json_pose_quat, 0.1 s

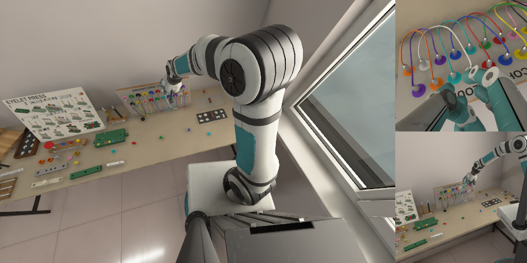R 612 300 269, 43 28 -86, 71 48 51, 37, tips 0 28 100, 15 -5 147, 16 21 147, -15 21 146, -16 -5 147. Base. Camera 7 183 837, 48 -4 -88, -8 -100 0
{"arm": {"position": [0.612, 0.300, 0.269], "rotation": [0.127, 0.454, 0.850, 0.235], "gripper": 0.037, "thumb": [0.000, 0.028, 0.100], "index": [0.015, -0.005, 0.147], "middle": [0.016, 0.021, 0.147], "ring": [-0.015, 0.021, 0.146], "little": [-0.016, -0.005, 0.147]}, "base": [0.000, 0.000, 0.000]}

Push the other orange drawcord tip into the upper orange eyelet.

{"arm": {"position": [0.606, 0.320, 0.286], "rotation": [0.100, 0.380, 0.888, 0.237], "gripper": 0.038, "thumb": [0.000, 0.028, 0.101], "ring": [-0.016, 0.020, 0.146], "little": [-0.016, -0.006, 0.146]}}
